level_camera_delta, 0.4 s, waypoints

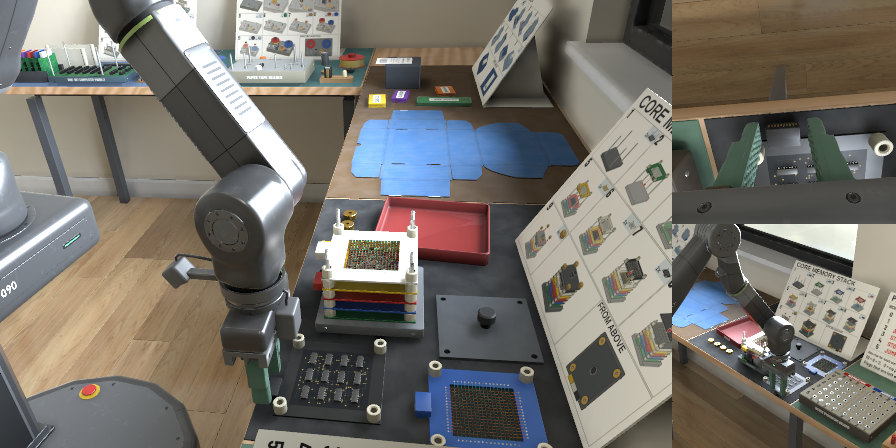R -102 476 460, 0 100 0, 14 0 99, 38. Base. Camera 1241, -2 50 86, 100 4 0

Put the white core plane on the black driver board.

R524411611500500500500 B500500500
